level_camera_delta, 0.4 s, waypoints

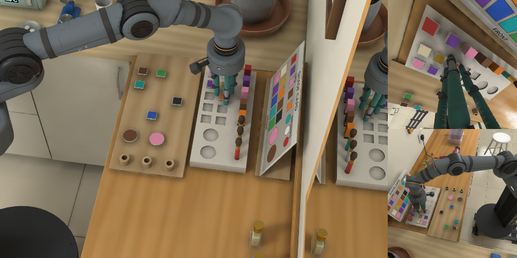R 104 1434 1135, 4 100 2, 92 -3 -40, 31. Base. Camera 1477, 1 82 58, 100 -1 0

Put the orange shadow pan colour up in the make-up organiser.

R500500500500500500515 B500500500
